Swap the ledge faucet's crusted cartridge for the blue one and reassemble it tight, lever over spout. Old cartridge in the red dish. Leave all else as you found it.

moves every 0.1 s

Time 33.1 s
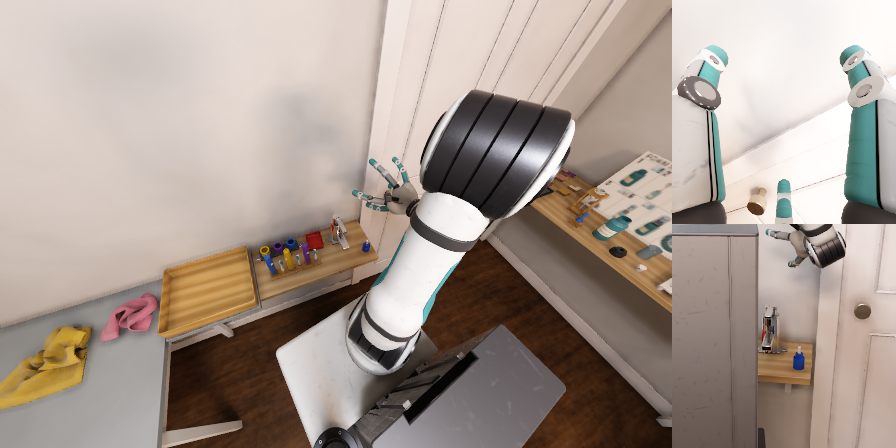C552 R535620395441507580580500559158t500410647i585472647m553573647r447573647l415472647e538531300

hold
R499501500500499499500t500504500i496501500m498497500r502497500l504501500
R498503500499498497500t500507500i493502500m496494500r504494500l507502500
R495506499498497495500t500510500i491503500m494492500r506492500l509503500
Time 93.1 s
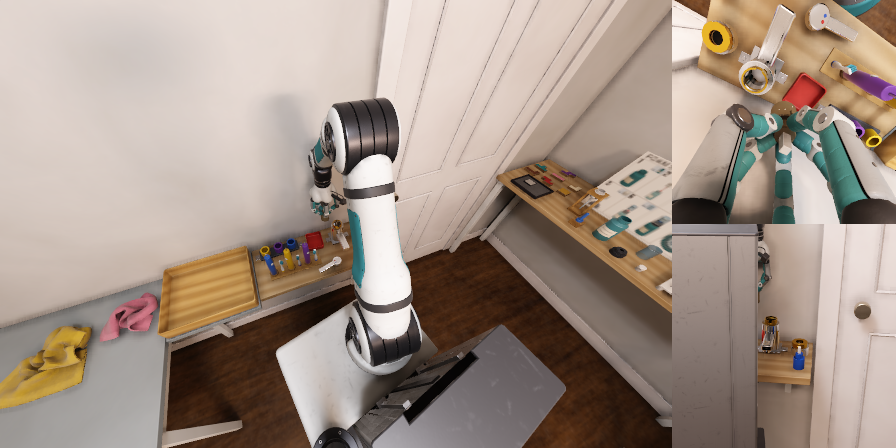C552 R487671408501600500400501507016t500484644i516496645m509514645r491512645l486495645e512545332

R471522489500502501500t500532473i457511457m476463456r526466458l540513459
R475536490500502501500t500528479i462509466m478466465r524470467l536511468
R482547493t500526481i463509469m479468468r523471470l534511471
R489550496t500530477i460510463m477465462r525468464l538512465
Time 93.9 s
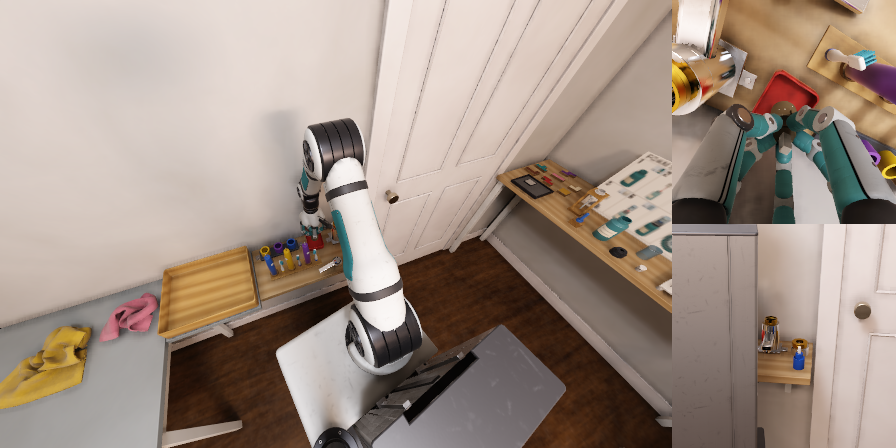C552 R477701404500600500400500509016t500484645i516496645m509513645r491512645l486495645e501559344

R501505500t500528479i461509466m478466465r524470468l535511469
R501501500t500525482i465508471m481469470r522473473l532510474
hold
Rm480469470
hold
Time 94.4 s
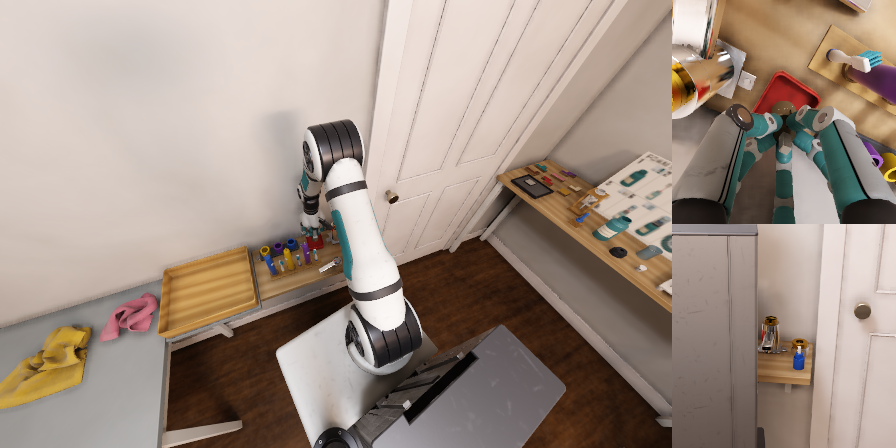C552 R477702404500600500400500509016t500484645i516495645m510513645r491512645l485495645e501560345

hold
hold
R502498500
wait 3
R500503499
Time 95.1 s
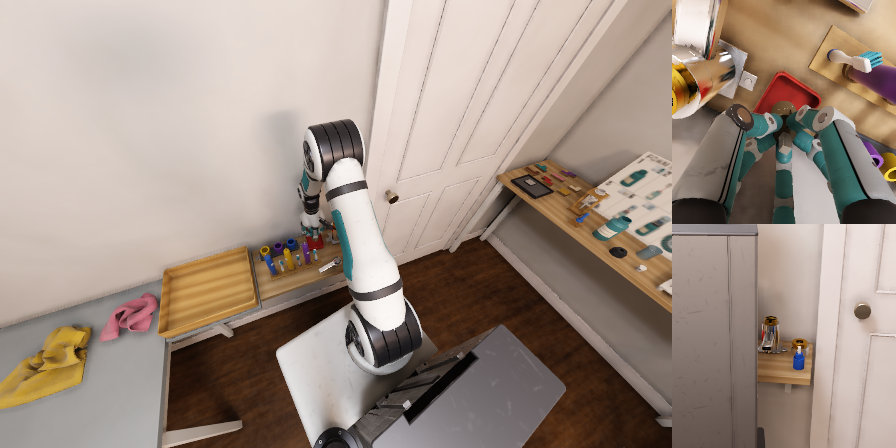C552 R477702405500600500400500509016t500484645i516495645m510513645r491512645l485495645e501560345

R500507499
R500511499
R500513499500501500500
R500512498
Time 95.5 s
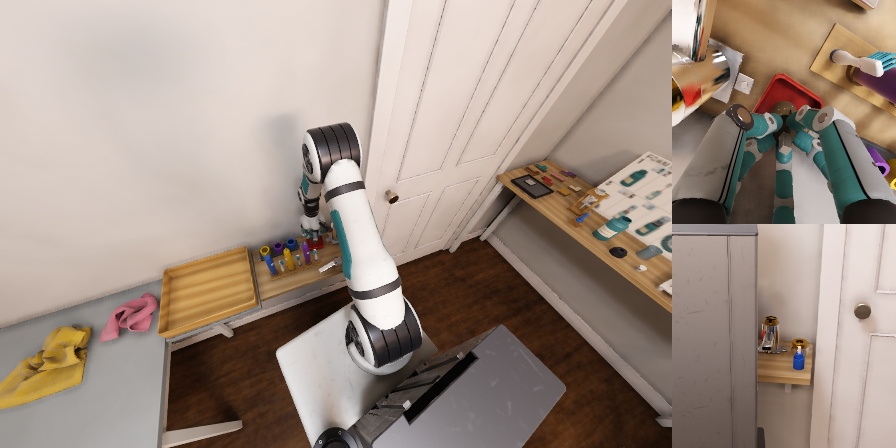C552 R477707404500600500400500510016t500484645i516495645m510513645r491512645l485495645e500563347

R500509498
R500506499
R500503499
R500501499i464508470r522474473
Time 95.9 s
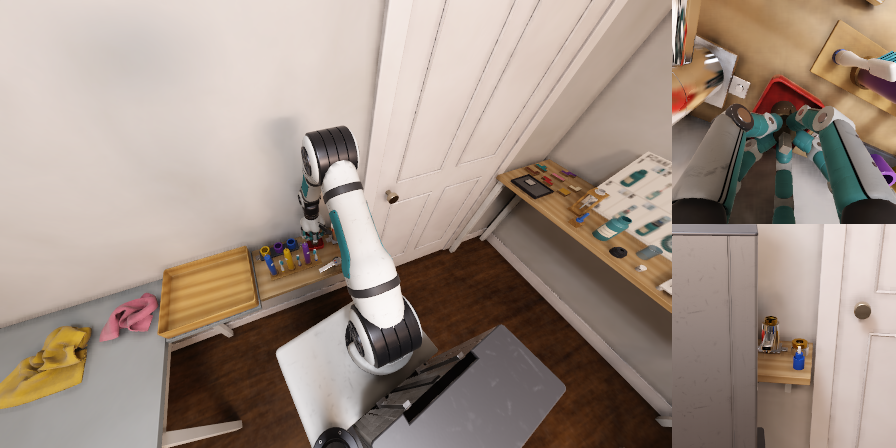C552 R476710404500600500400500510016t500484645i516495645m510513645r491512645l485495645e499565349

hold
hold
hold
Rt500514492i479504487m489482487r512485488l518505489
Rt500501500i499500500m500499500r500499500l501500500
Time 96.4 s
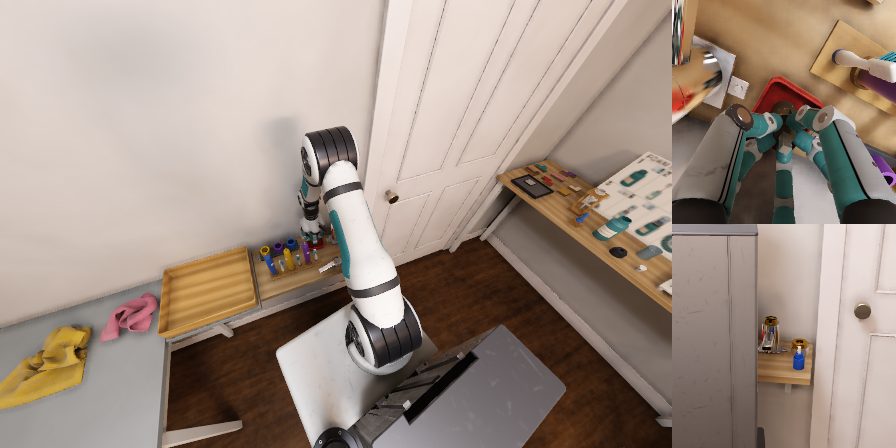C552 R476710404500600500400500510016t500483645i517495645m510513645r491512645l485495645e499565349

Rt500499500i501500500m500501500r500501500l499500500
hold
Rt500500499i500500499m500500499r500500499l500500499
Rt500500499i500500499m500500499r500500499l500500499
Rt500496499i504498499m503503499r497504499l496499499
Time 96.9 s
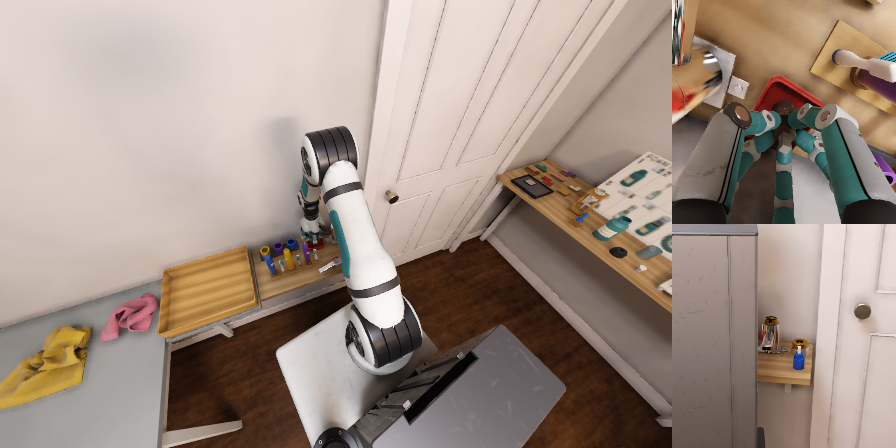C552 R476710404500600500400500510022t500481645i519495646m511516646r489514645l483495645e499565349

Rt500491500i508497500m506507500r494508500l491497500
Rt500491501i508497501m506508501r494508501l490497501
R501498500t500495502i505498502m504505502l493498502
R501494500i502499501m501502501r499502501l497499501
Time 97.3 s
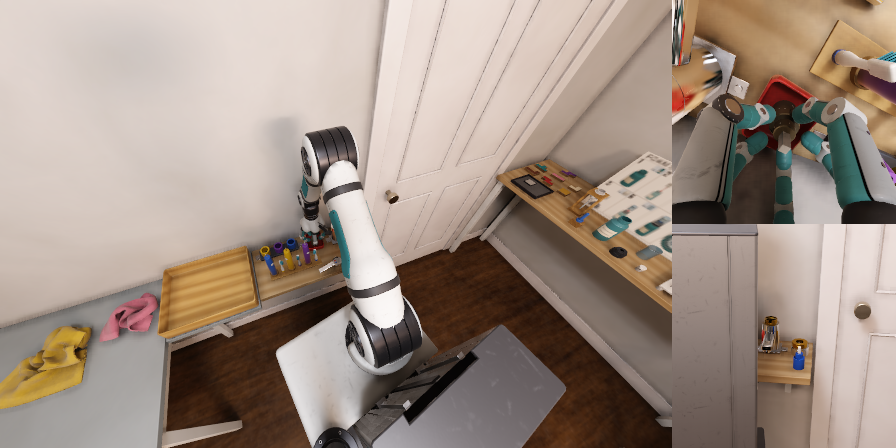C552 R476710404500600500400500510039t500472646i526492646m516522646r484522646l474492646e499565349

R501488499r500501501
R502479499
R504472499
R512470498500501500500
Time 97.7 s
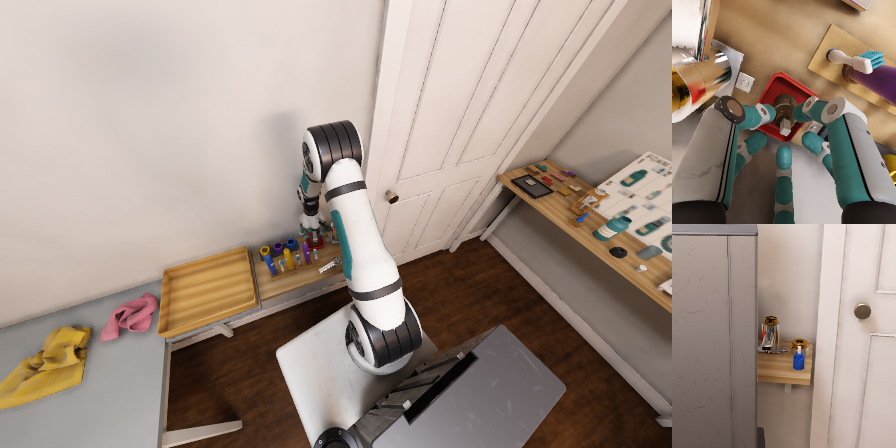C552 R477702404500600500400500510040t500472647i527491646m517523647r484523647l473492646e501559345

R523472496500503500500
R537475494500505500500
R548478492500506500500
R555482491500506500500
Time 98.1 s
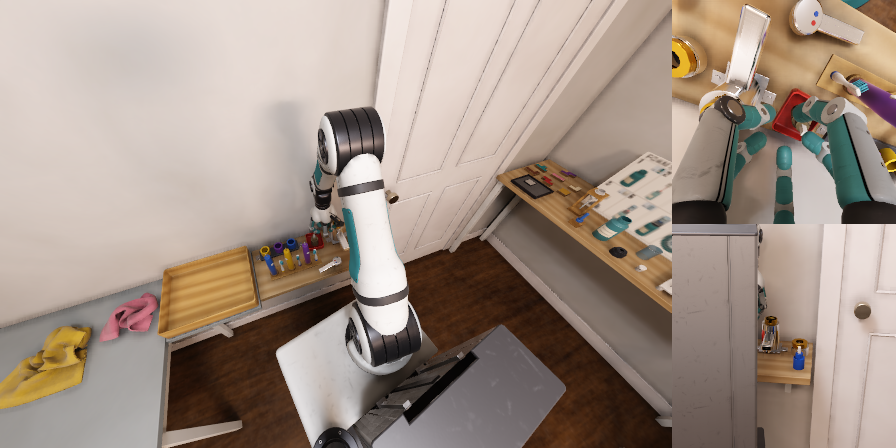C552 R492691402500600501401500517040t500472647i527491646m517523647r484523647l473492646e510550338

R557486491499507500500
R557489491499507500500
R556491491500507499500
R554493491500507499500
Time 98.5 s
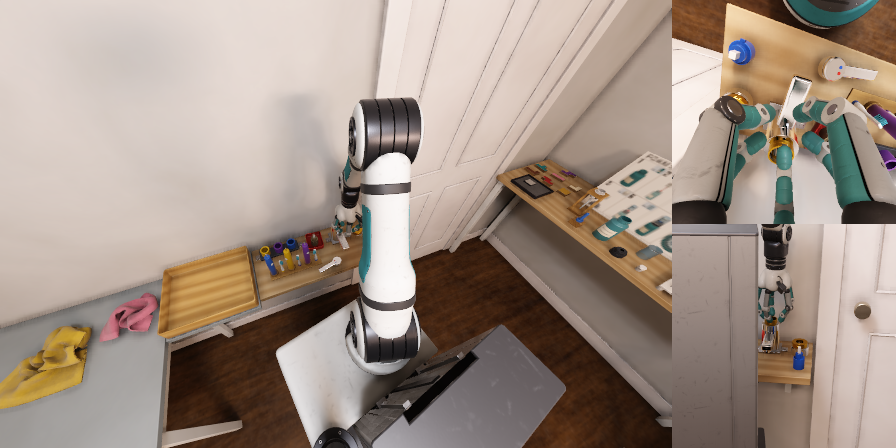C552 R516686398499600500404499527040t500472647i527491646m517523647r484523647l473492646e522545333

R549494492500506499500
R539496493500505499500
R527498495500503499500
R517498496500502500500
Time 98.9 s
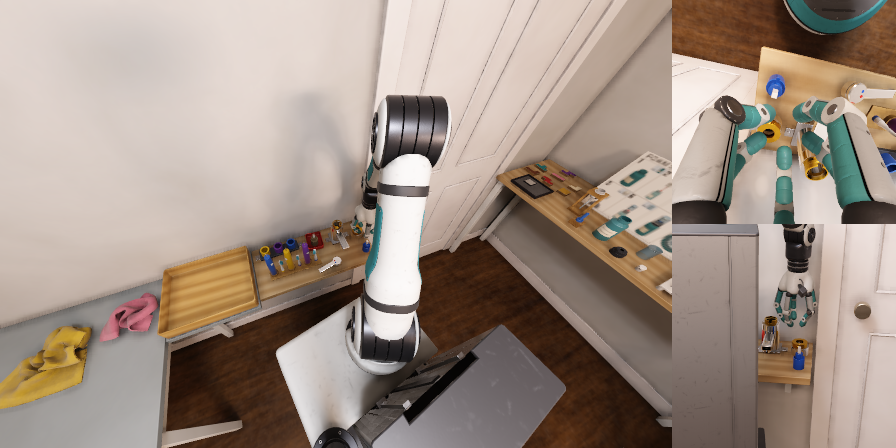C552 R533684396500600500406500534040t500472647i527491646m516523647r484523647l473492646e529543331

R511498498
R506499499
hold
hold
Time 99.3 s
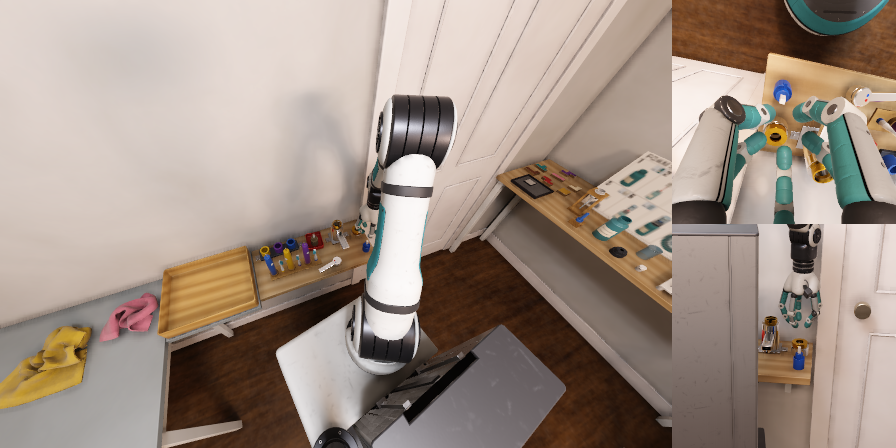C552 R536684396499600500406499535040t500472647i527491646m516523647r484523647l473492646e531543331

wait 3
R500499498
hold
hold
R500500499
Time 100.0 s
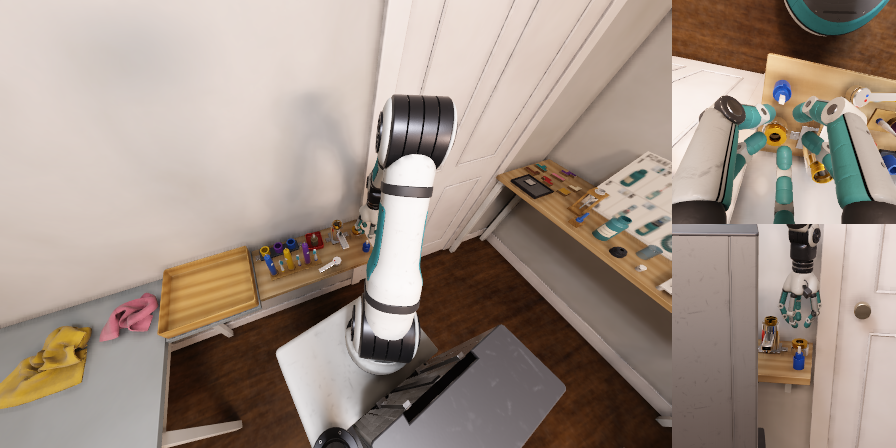C552 R536684395500600500406500535040t500472647i527491646m516523647r484523647l473492646e531543331

hold
R500500499
R500504499
R500510500
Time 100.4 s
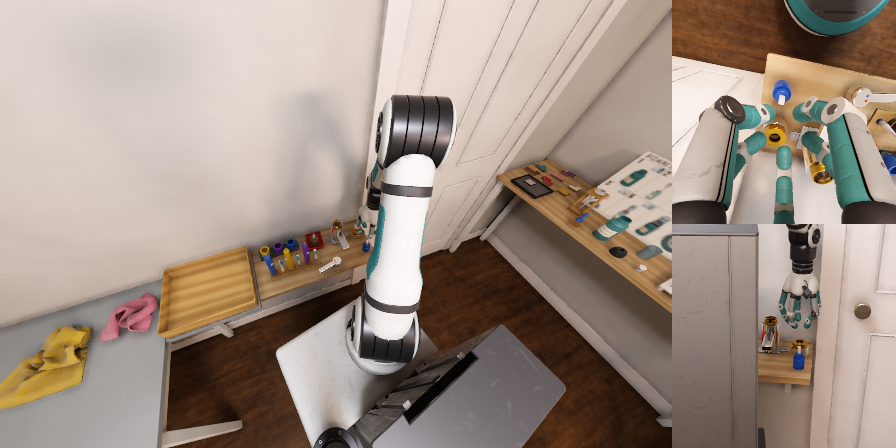C552 R536685395500600500406500535040t500472647i527491646m516523647r484523647l473492646e531543331

R501520500
R501530500500499499500
R501538500500498499500
R501542500500498500500
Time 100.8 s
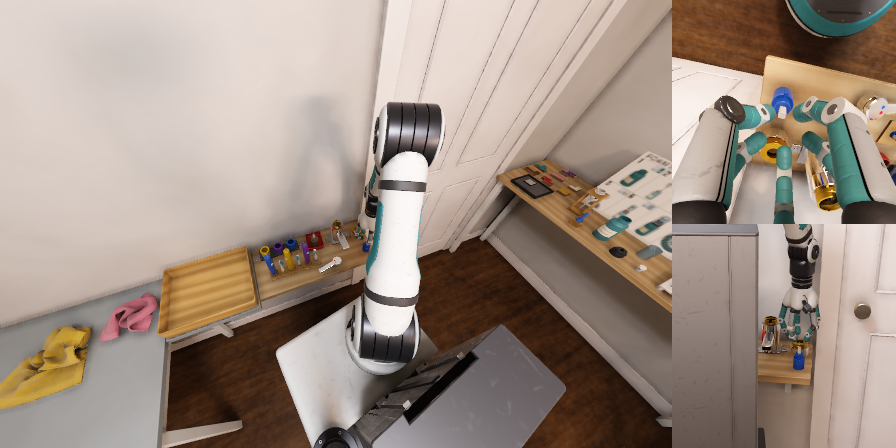C552 R536698396500600500406500533040t500472647i527491646m516523647r484523647l473492646e531550340

R501535500
R501525500501499500500
R500516499
R500509499
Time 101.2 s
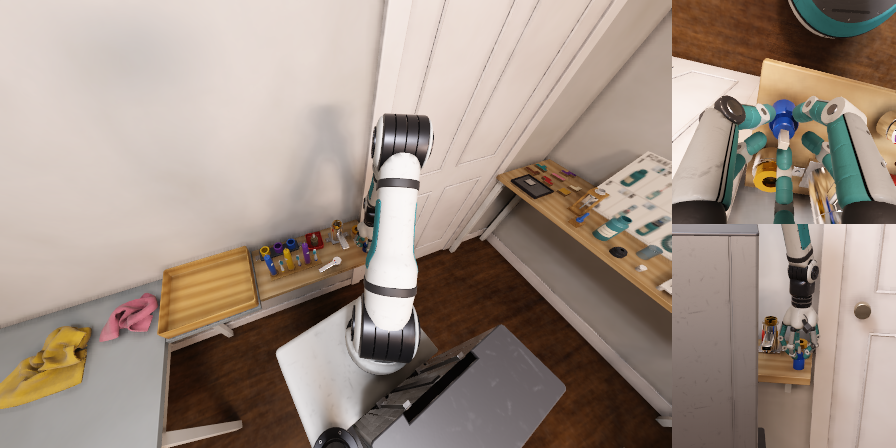C552 R537710396500600500405500532040t500472647i527491646m516523647r484523647l473492646e532558348

R500504500500500500500
hold
R500499499
hold
Rt500502500i499500500m499498500r501498500l501500500
Rt500506500i495501500m497495500r503496500l504501500
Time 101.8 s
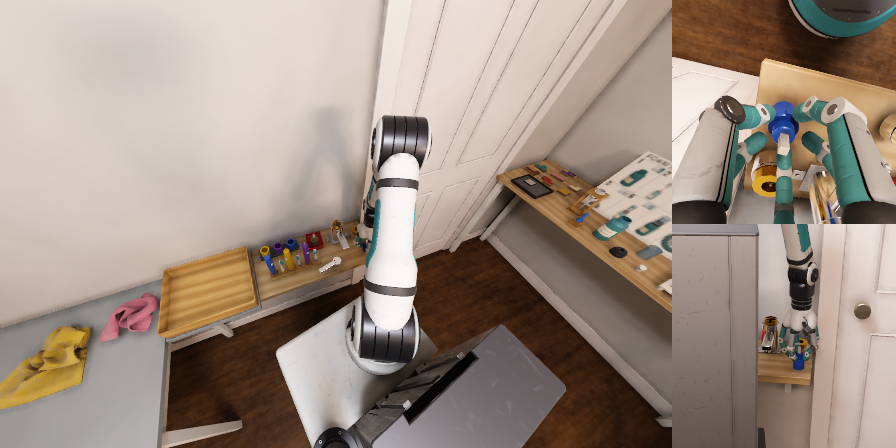C552 R537712396500600500405500532039t500473647i527491646m516523647r484523647l474492646e532559349

Rt500509500i492502500m495493500r505493500l508502500
Rt500510500i490503500m494491500r506491500l510503500
Rt500505500i490504500m496495500r504494500l510503500
Rt500505500i495502500m496495500r503495500l505502500
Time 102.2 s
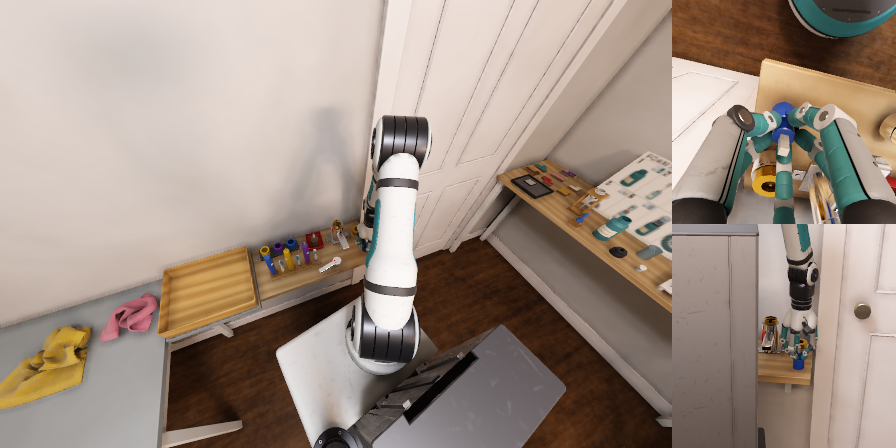C552 R537711396500600500405500532022t500482647i519493648m511515647r488516648l482494647e532559349

Rt500502499i497501498m498498498r502497498l501501499
Rt500517490i477508484m486481485r514480485l522507485
R500499499t500529478i461513466m476468466r524467466l537512467
R500494499t500534472i455515455m473463456r528462455l543514457
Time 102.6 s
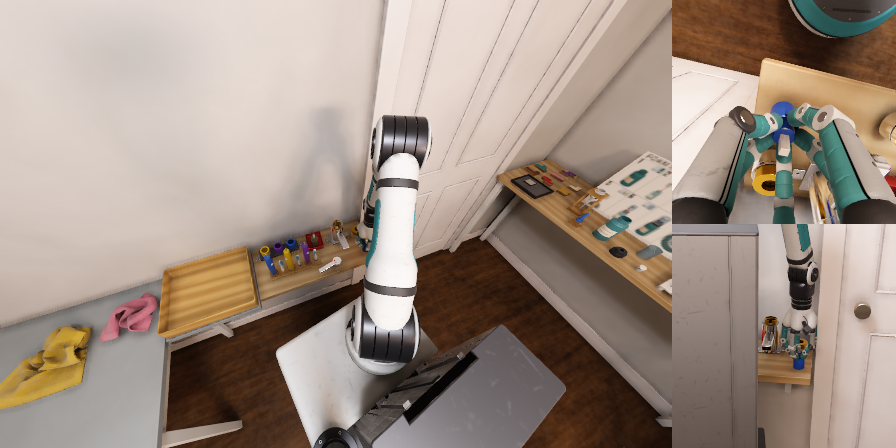C552 R536711396500600500405500532018t500484646i519493648m511513646r489515647l484495645e532558349

R499488499t500535470i452516449m471462451r528460450l544514454
R497476501t500535469i452517446m470463450r527461453l543513455
R492466503i452518445r524461454l542511456
R483458508500499500500i453521445m464466449r520459456l542506458
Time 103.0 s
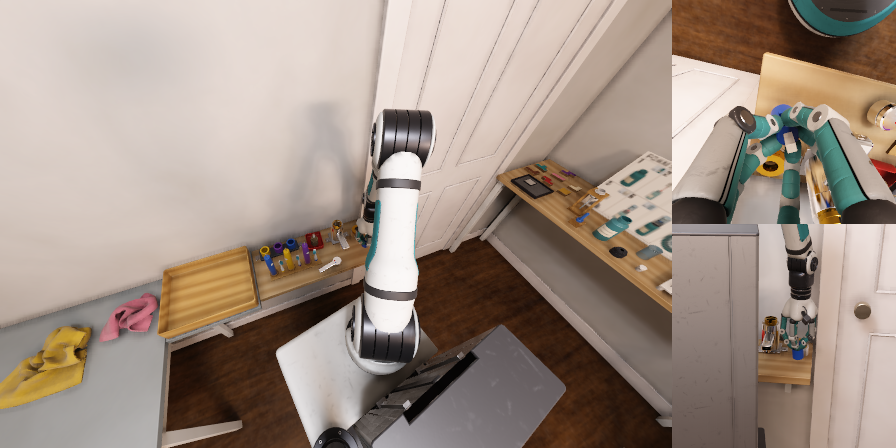C552 R535702397500600500405500532019t500487644i512487645m520507645r503517642l489504642e531553343

R473455513500498500500t501533471i461525453m459470449r511456458l540496462
R464459518500498500500t501531473i464528456m454475451r503455460l538487465
R458466521500498500500t502529475i465529458m452484456r497454463l535480467
R456476522500498500500t503529474i466530458m451485456r496453462l536477465
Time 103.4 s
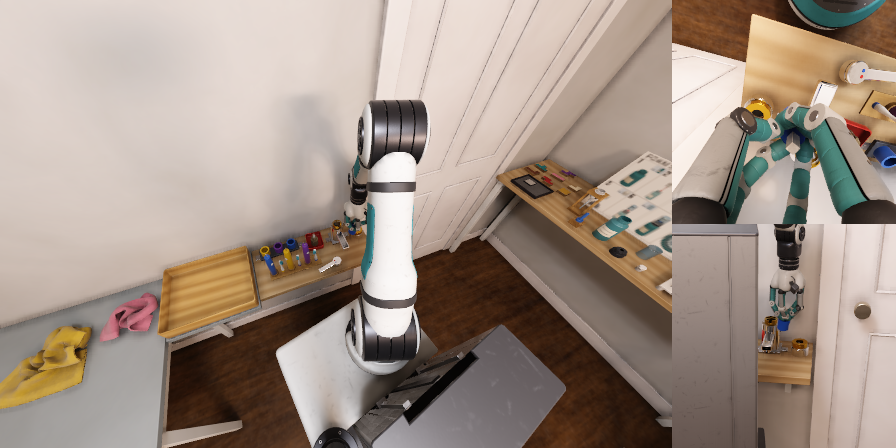C552 R522686403501600500404501530022t500490642i510487642m524495640r514518638l494510638e523546336

R457484521500498501500t503529474i466531458m450486456r494452462l536474465
R465493517500498501500t504529474i466532457m449487455r493451461l537472464
R476500512t504529474i467533457l537469463
R486505507t505530474i467534457
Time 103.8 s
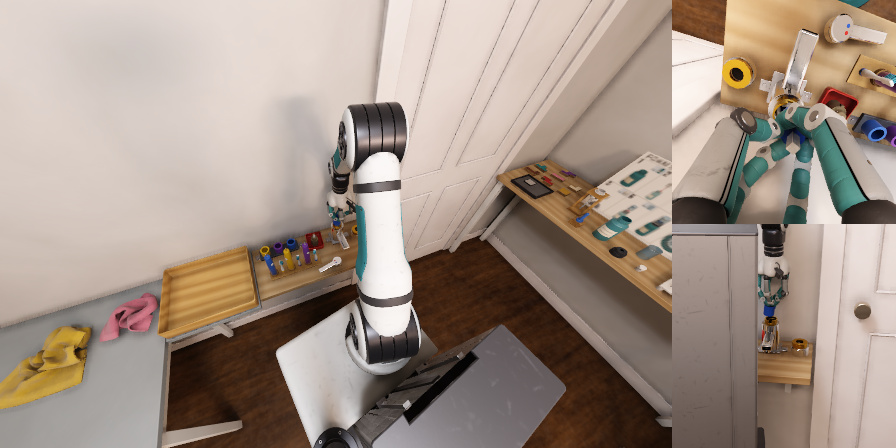C552 R504681412501600500404501527022t500490642i510487642m524495640r514518638l494510638e517549338

R494505503t505530473i467534456
R498503500t506530473i467534455m449487454l537468463
Rt506530473
Rt506530473
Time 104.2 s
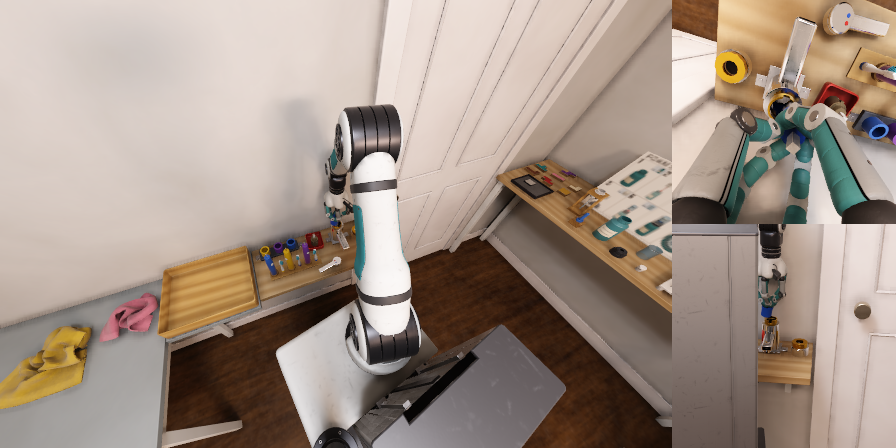C552 R502683413500600500404500527022t500490642i510487642m524495640r514518638l494510638e516550340

Rt507530473l536468464
R501499500500498500500t507530473i466534454
R501500501499494503500t507530473
R501500502498490505500t507530473
R502501502499492503500t507530473
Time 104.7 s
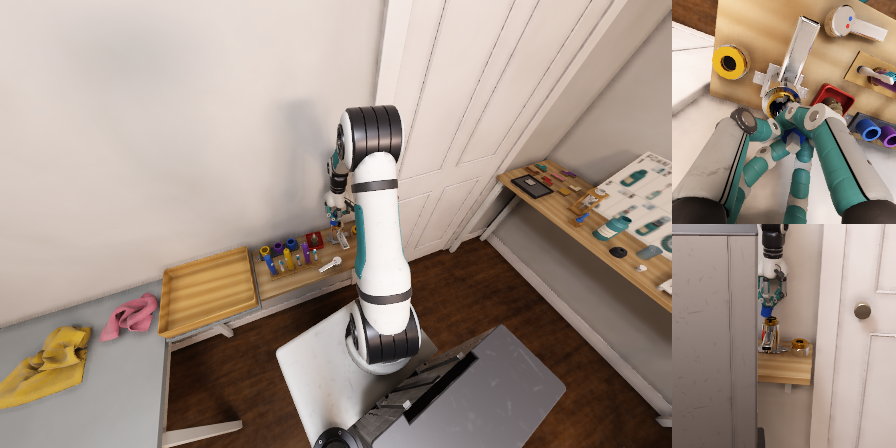C552 R502683414497600498402497519022t500490642i510487642m524495640r514518638l494510638e517551341

R501503501t507530473
R500504499t507530473
R500504499t507530473
R501504499t507530472
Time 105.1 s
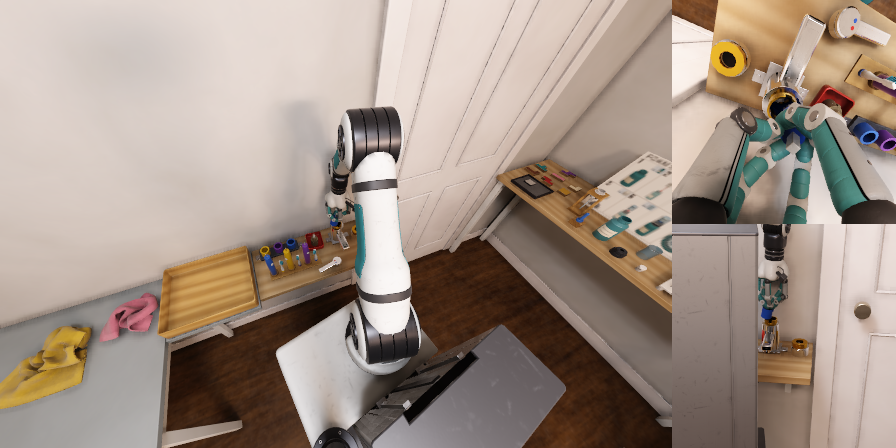C552 R502685414496600498401496516022t500490642i510487642m524495640r514518638l494510638e517552342

R501504499t507530472
R501505499t507530472
R501507498t507530472
R500509498t507530473
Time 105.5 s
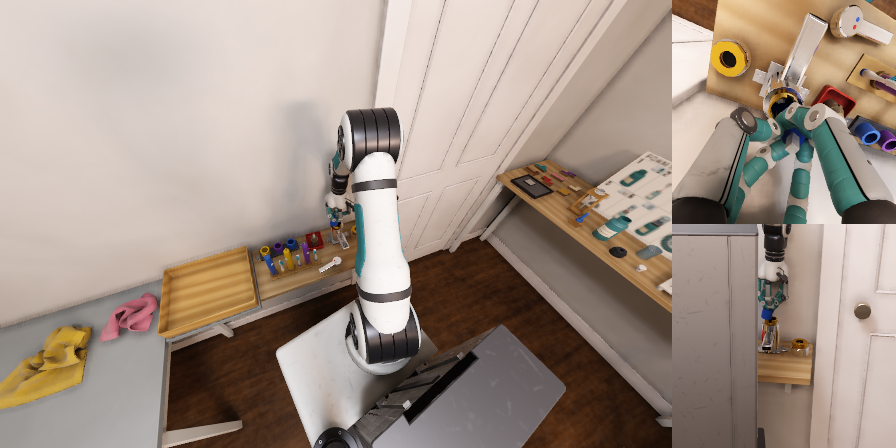C552 R502686415496600498401496516022t500490642i509487642m523494640r514517637l494510638e517553343

R500511497t507530473
R500499499t500529475i463522458m459481460r503459465l534493465
R500499499
hold
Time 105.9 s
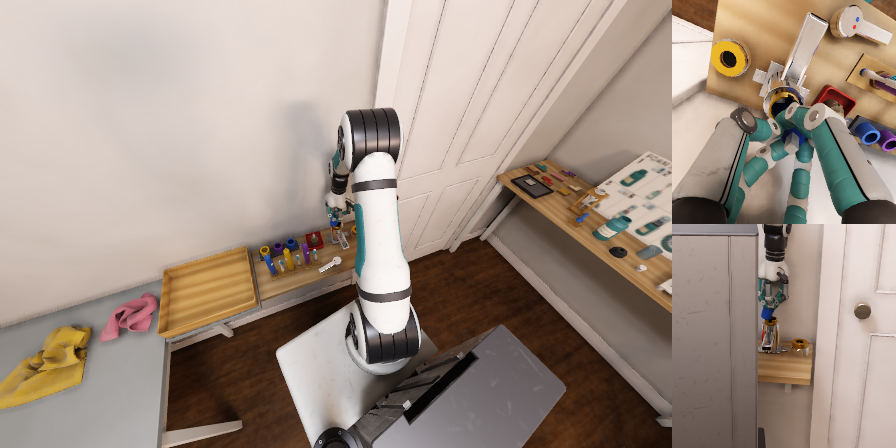C552 R502685415496600498401496516021t500490642i509486642m523494639r514517637l495510638e517553343

hold
hold
hold
R501497499501499500500
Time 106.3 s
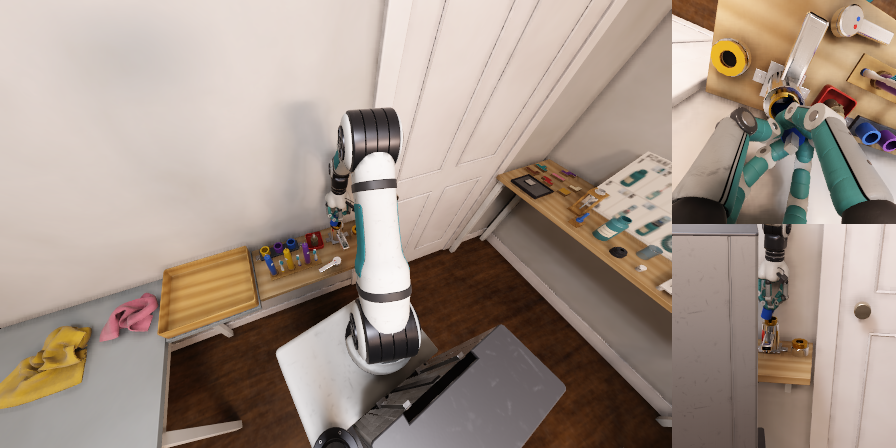C552 R502685415496600498401496516022t500490642i509486642m523494640r515517637l495510638e517553343

R501496499501498499500
R500495500501495497500
R500494500501491495500
R500495501501488494500
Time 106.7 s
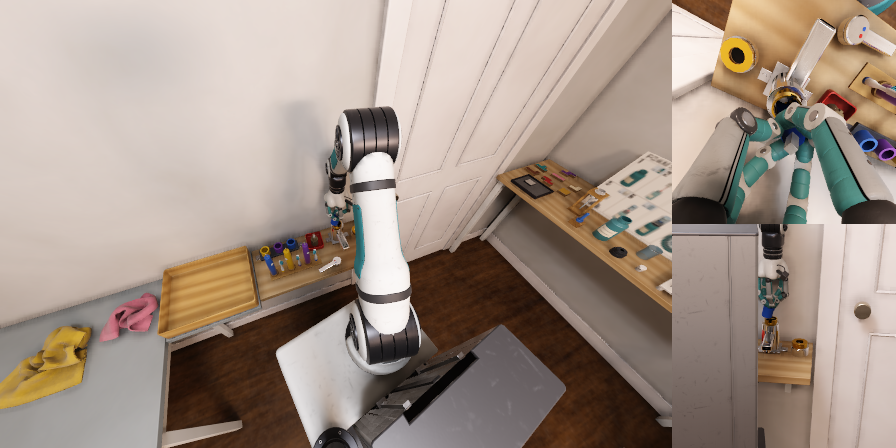C552 R503684415502600500400502506022t500490642i509486642m523494640r514517637l495510638e516552342

R500497501502485493500
R500499500502484492500
R500499500502484491500
R499500499502485492500
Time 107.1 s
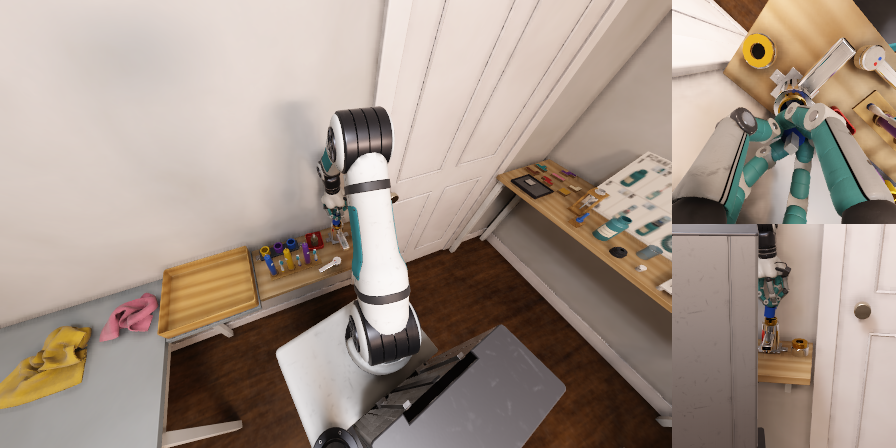C552 R503683416512599504402512485022t500490642i509486642m523494640r514517637l495510638e513552341

R500500499502486493500
R500500499502489494500
R500501499501491495500
hold
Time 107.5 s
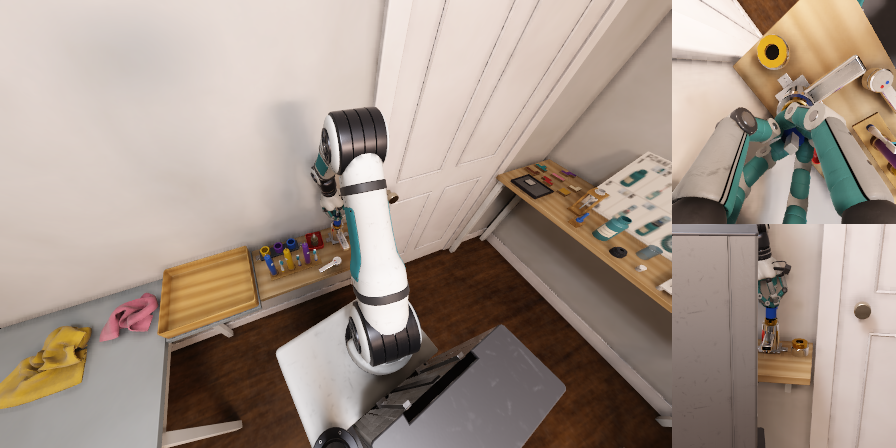C552 R503684416520598509408522468022t500490642i509486642m523494640r514517637l495510638e510552340

R501499499500499499500
hold
hold
hold
R500500500500499500500
